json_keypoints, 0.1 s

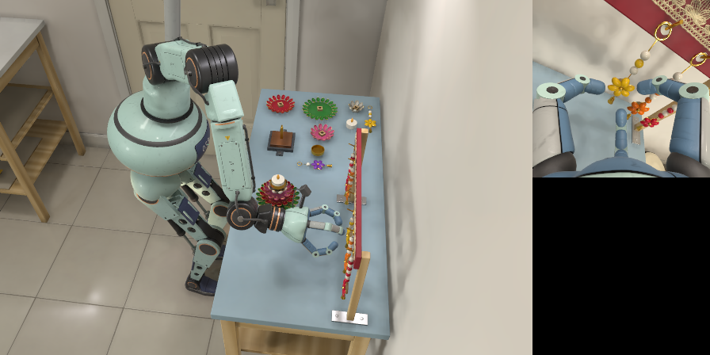R 544 -409 161, 98 6 -19, 6 -100 -1, 49, tips 0 -33 133, 28 16 133, -28 16 133. Base. Camera 507 -1154 1145, -14 67 -73, 98 19 -1
{"arm": {"points": [426.6, -416.4, 184.1, 542.2, -375.0, 161.5, 546.3, -443.5, 160.9], "thumb": [0.0, -32.7, 133.2], "index": [27.9, 15.8, 132.9], "middle": [-28.0, 16.0, 132.8]}, "base": [0.0, 0.0, 0.000]}

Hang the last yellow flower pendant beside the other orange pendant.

{"arm": {"points": [414.5, -409.9, 185.8, 529.9, -369.4, 161.0, 533.6, -437.7, 160.9], "thumb": [0.0, -32.4, 132.8], "index": [27.3, 15.4, 132.6], "middle": [-27.9, 15.8, 132.8]}}
